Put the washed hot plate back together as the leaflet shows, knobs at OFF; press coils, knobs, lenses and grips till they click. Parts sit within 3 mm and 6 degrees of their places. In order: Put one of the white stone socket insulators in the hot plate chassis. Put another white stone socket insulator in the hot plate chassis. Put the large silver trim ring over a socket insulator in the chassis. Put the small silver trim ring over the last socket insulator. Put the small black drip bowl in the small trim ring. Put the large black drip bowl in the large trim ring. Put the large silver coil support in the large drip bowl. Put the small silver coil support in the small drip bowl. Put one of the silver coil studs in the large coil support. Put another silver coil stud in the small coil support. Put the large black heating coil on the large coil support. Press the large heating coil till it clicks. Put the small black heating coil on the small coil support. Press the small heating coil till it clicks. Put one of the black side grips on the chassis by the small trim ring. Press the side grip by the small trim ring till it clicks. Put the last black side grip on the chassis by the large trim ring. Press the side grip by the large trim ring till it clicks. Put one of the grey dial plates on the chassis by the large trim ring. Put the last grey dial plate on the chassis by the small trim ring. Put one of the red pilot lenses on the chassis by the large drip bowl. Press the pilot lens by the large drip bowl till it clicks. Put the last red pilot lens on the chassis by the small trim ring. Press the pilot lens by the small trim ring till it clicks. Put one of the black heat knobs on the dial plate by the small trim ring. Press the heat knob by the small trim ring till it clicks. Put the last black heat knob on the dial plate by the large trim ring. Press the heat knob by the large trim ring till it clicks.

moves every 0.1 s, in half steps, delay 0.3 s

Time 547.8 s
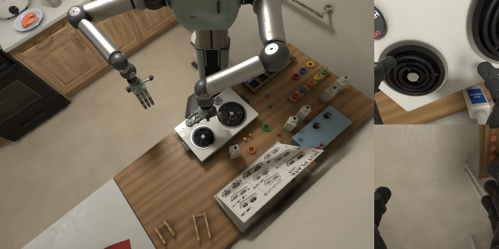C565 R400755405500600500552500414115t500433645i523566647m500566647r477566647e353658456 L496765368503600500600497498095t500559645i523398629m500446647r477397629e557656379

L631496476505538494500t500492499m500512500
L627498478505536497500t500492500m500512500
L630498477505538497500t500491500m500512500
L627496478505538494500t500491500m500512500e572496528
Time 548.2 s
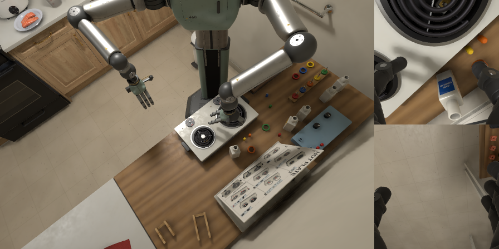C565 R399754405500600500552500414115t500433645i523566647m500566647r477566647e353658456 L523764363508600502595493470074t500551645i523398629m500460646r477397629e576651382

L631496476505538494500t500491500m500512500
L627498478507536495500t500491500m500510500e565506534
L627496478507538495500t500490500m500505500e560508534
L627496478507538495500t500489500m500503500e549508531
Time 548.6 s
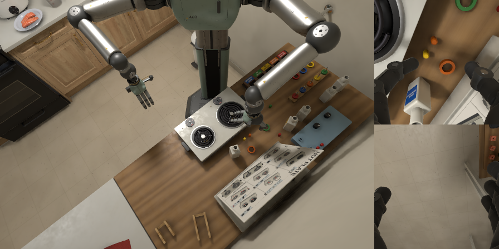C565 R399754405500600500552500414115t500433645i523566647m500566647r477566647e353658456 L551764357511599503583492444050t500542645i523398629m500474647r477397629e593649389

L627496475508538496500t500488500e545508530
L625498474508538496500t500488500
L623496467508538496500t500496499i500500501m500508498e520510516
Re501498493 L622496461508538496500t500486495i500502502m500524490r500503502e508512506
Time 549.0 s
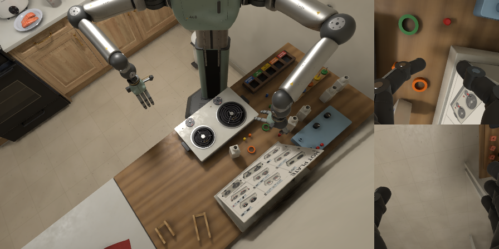C565 R400754405500600500552500414115t500433645i523566647m500566647r477566647e353658456 L579764351515599505564494423033t500530645i523398629m500480647r477397629e606651397

L619496456508536496500t500498500i500500501m500499500r500500499e498516496
L616496449508536496500t500496499i500501501m500501500r500500499e484522482
L611510450509538495500t500502502i500499499m500487505r500498498e464542472
L598532453509538495500r500499500e444560464
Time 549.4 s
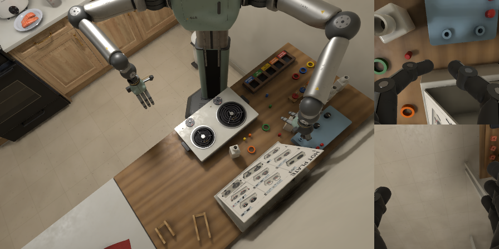C565 R400754405500600500552500414115t500433645i523566647m500566647r477566647e353658456 L602763344518598506543498410009t500521643i523398630m500493642r477399631e609653399

L567552466507530498500t500501501e439574465
L531568484502518497500r500500501e446578475
L507562498500508497500
L498530503
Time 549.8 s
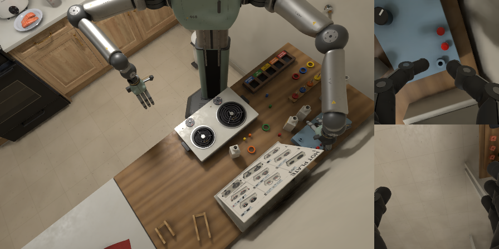C565 R400755405500600500552500414115t500433645i523566647m500566647r477566647e353657456 L626770333522597508516504401022t500521645i523398629m500482647r477397629e599665393

L496504505r500499499
Lr500498498
hold
hold
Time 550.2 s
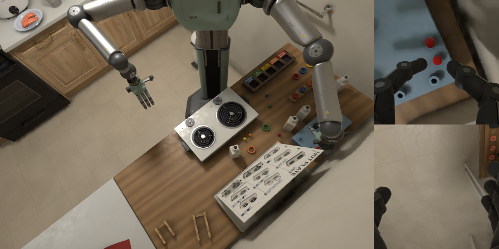C565 R400754405500600500552500414115t500433645i523566647m500566647r477566647e353657456 L627778332524597507513504401023t500522645i523397629m500481647r477399631e595672391

hold
L498498503r500497497
hold
hold
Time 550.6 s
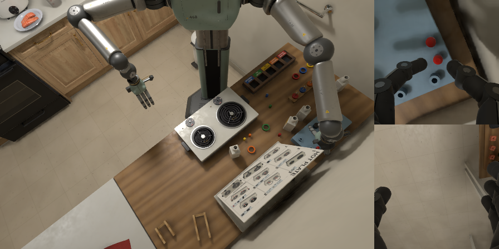C565 R400754405500600500552500414115t500433645i523566647m500566647r477566647e353657456 L627778332524597507513504401023t500522645i523397629m500481647r477399631e596672391

hold
L498514503
L496528505500500503500
L496530505
L498524503500500500500
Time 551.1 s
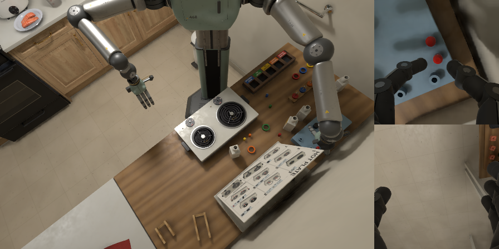C565 R400754405500600500552500414115t500433645i523566647m500566647r477566647e353657456 L627778332524597507513504401023t500522645i523397629m500481647r477399631e595673391

L498520503
L499516504
L499508504
hold
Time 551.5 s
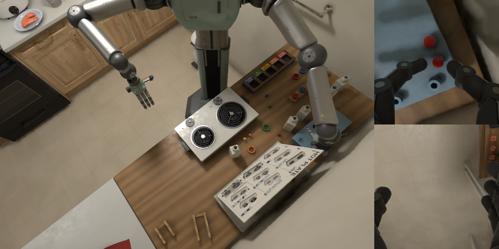C565 R400754405500600500552500414115t500433645i523566647m500566647r477566647e353657456 L626785332523597508513505401023t500522645i523397629m500481647r477399631e590679390

hold
Lt500500501
Lm500502500r500498498
Lt500496501m500505500
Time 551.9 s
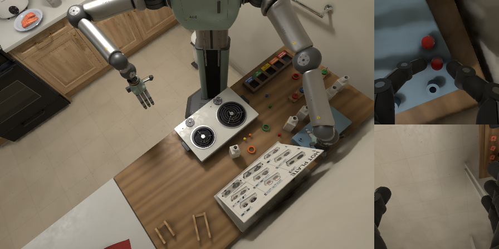C565 R400754405500600500552500414115t500433645i523566647m500566647r477566647e353657456 L626786332523597507513504401022t500521644i523397629m500481647r477399631e588681390

Lm500505500
Lt500495500m500506500
Lt500494500m500506500
Lt500494500m500506500
Lt500498499m500503498
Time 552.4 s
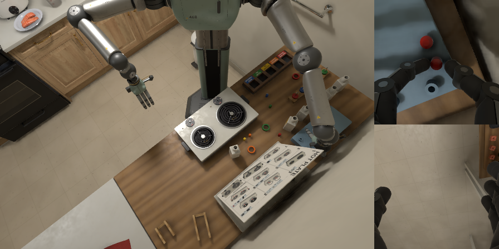C565 R399754405500600500552500414115t500433645i523566647m500566647r477566647e353657456 L626786331523597507513504401015t500518645i523397629m500486647r477400632e588681390

Lt500495498i500503502m500508496r500499499
Lt500492496i500506505m500512494r500502502
Lt500491496i500506505m500513494r500506504
Li500506505r500507505
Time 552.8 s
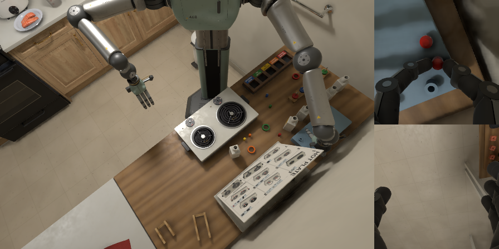C565 R399754405500600500552500414115t500433645i523566647m500566647r477566647e353657456 L626786331523597507513504401011t500517645i523398630m500488647r477400632e589681390

Li500506505m500512495r500506505
Li500507505r500507504
Li500507504r500507504
Li500507504r500506504
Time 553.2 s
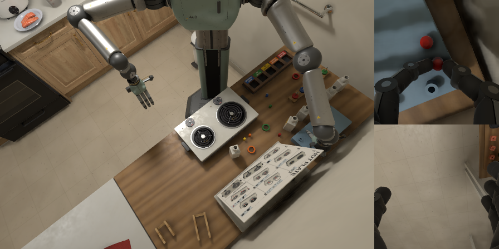C565 R400754405500600500552500414115t500433645i523566647m500566647r477566647e353657456 L626786331523597507513504401010t500516645i523405635m500489646r477407637e589681390

Li500507504r500507504
Li500507504
Li500507504r500503501
Li500506503r500502501
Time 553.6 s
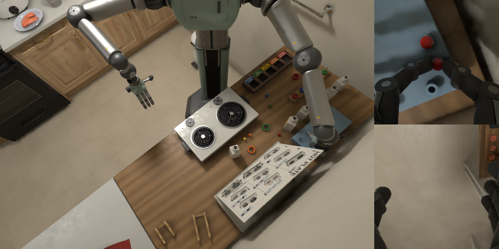C565 R400754405500600500552500414115t500433645i523566647m500566647r477566647e353657456 L626786331523597507513504401010t500516644i523414641m500489646r477415642e588681390

Lr500503501
hold
hold
hold
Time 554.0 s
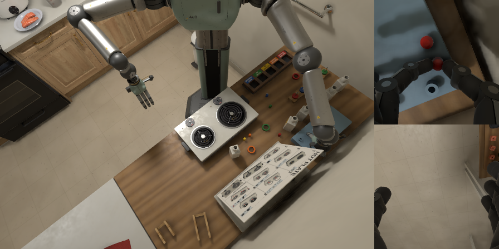C565 R400754405500600500552500414115t500433645i523566647m500566647r477566647e353657456 L626786331523597507513504401010t500516644i523422645m500489646r477421645e588681390

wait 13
L499476507
L499448507
L499410507m500511496
L494384511t500495499m500507498
L471386521500496500500t500496499i500497498m500505499r500496498
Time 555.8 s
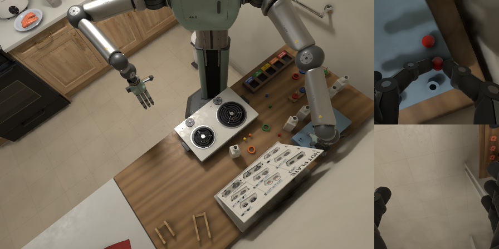C565 R400754405500600500552500414115t500433645i523566647m500566647r477566647e353657456 L626782331523597507513504401010t500516644i523422645m500489646r477422645e593676391

L443410534502494501500t500495498i500496498m500507497r500495498
L413446546502494501500t500494498m500509497r500497499
L394486554500494500500t500493498i500500501m500511496r500501500
L384508557500494500500t500492497i500502501m500512495r500503501e500482503
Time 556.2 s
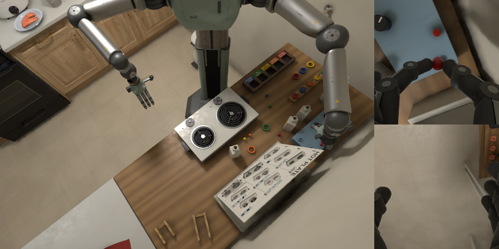C565 R400754405500600500552500414115t500433645i523566647m500566647r477566647e353657456 L620759335523597507515504401011t500516645i523420644m500488647r477419644e606658397

L387512556502494501500t500491497i500503501m500513495r500503501e487482490
L385512559502494501500e481494485
L386514561502494501500i500501501e473492479
Re500504497 L385512559500494500500i500501501r500501501e459496471
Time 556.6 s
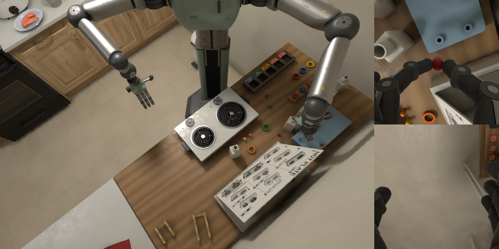C565 R400754405500600500552500414115t500433645i523566647m500566647r477566647e353657456 L596759347522597508519504402010t500516645i523421644m500488647r477421644e609653399

L386512558500492500500e458504469
L386512558502492501500e452508467
L390510556502494501500e440492463
L389512557500494500500e431498461
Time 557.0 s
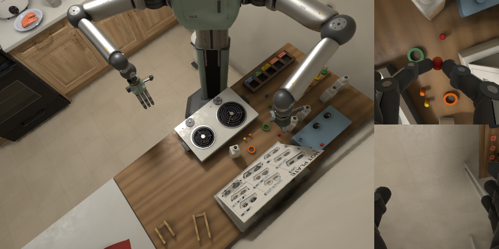C565 R400755405500600500552500414115t500433645i523566647m500566647r477566647e353658456 L571762360522597509524504403009t500515645i523422645m500488647r477421645e602653394

L387512556499494502500e429508464
L386512558500494503500e413504465
L387512559502494501500e405502466
L386510558500494500500
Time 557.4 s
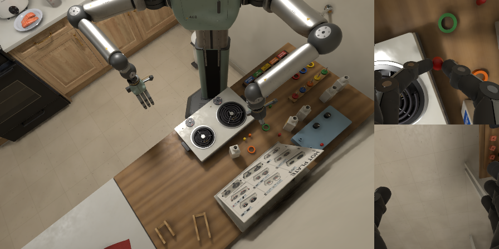C565 R399755405500600500552500414115t500433645i523566647m500566647r477566647e353658456 L547764371522597510528504404009t500515645i523422645m500488647r477422645e588653386

L387512559500494500500e399514476
L390512556499494502500t500493497m500511495r500501500e393506484
L389510557500492503500t500494498m500510496e392512491
Re501498496 L387510556502492501500t500495498m500508497
